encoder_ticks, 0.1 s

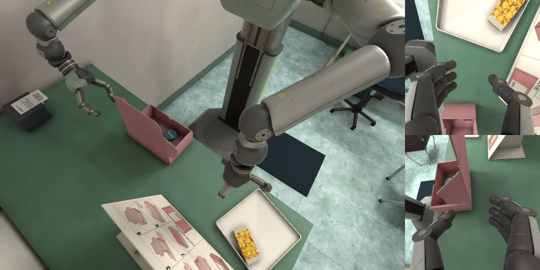R joints 81 28 -102 35 -69 55 100, 656 -211 944, -7 73 -68, 100 4 -5, 61, tips 0 -40 145, 23 38 146, 0 38 146, -23 39 146. L joints 101 39 -126 83 -62 12 -46, 592 315 917, 1 -1 -100, 100 0 1, 59, tips 0 39 145, 23 -38 147, 0 -37 147, -23 -38 147. Torso joints 795. Base. Camera 867 364 1577, -46 -30 -84, -63 78 7
2968,2367,893,2445,1260,2678,3191,61,0,-40,145,23,38,146,0,38,146,-23,39,146,3202,2493,614,2989,1347,2187,1525,59,0,39,145,23,-38,147,0,-37,147,-23,-38,147,795,0,0,2048

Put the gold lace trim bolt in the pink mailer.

2968,2368,893,2445,1259,2678,3191,61,0,-40,145,23,38,146,0,38,146,-23,39,146,3173,2483,613,2838,1339,2238,1224,59,0,40,145,23,-38,147,0,-37,147,-23,-38,147,795,0,0,2048
